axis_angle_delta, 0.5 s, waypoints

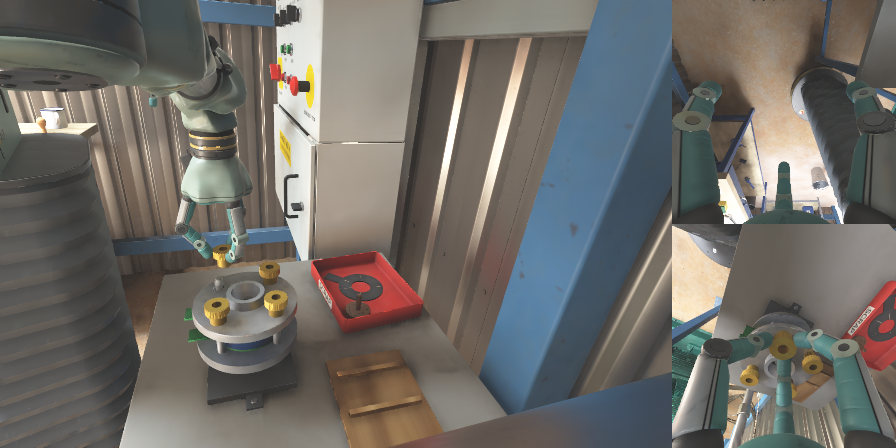R 359 -297 182, 0 0 -100, 95 -31 0, 26, tips 0 -23 145, 18 10 145, -17 10 145. L 438 221 329, 0 0 -100, 21 -98 0, 142, tips 0 82 147, 71 -41 147, -71 -41 147. Base. Camera 235 -782 462, 51 74 -43, 84 -54 5

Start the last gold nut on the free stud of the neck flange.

right position: -1.8 -1.9 0.6; rotation: 0.00 0.01 1.00 27.9; gripper: 1.2; thumb: 0.0 1.2 -0.5; index: -1.4 -1.0 -0.7; middle: 1.3 -0.7 -0.7
left position: 0.0 -0.1 0.1
base: 0.0 0.0 0.0
